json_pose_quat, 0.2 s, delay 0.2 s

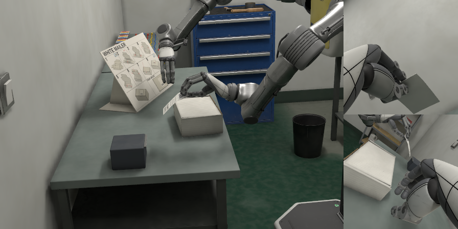R 722 -110 1010, 2 26 -97, 9 96 26, 24, tips 15 31 134, 24 71 136, 6 71 136, -11 71 132. L 690 249 1066, 93 -2 -37, -37 1 -93, 0, tips 18 -44 133, 24 -56 135, 7 -58 135, -11 -56 130. Base. Camera 801 1817 1580, -4 -94 -35, -100 6 -6
{"right": {"position": [0.722, -0.110, 1.010], "rotation": [0.004, 0.046, 0.990, 0.132], "gripper": 0.024, "thumb": [0.015, 0.031, 0.134], "index": [0.024, 0.071, 0.136], "middle": [0.006, 0.071, 0.136], "ring": [-0.011, 0.071, 0.132]}, "left": {"position": [0.690, 0.249, 1.066], "rotation": [0.393, -0.580, 0.592, -0.398], "gripper": 0.000, "thumb": [0.018, -0.044, 0.133], "index": [0.024, -0.056, 0.135], "middle": [0.007, -0.058, 0.135], "ring": [-0.011, -0.056, 0.130]}, "base": [0.000, 0.000, 0.000]}

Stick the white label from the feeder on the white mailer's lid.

{"right": {"position": [0.721, -0.111, 1.011], "rotation": [0.005, 0.046, 0.990, 0.132], "thumb": [0.015, 0.031, 0.135]}, "left": {"position": [0.690, 0.248, 1.067], "rotation": [0.393, -0.580, 0.592, -0.399], "thumb": [0.014, -0.052, 0.130], "index": [0.024, -0.052, 0.134], "middle": [0.007, -0.056, 0.134]}, "base": [-0.011, -0.064, 0.010]}
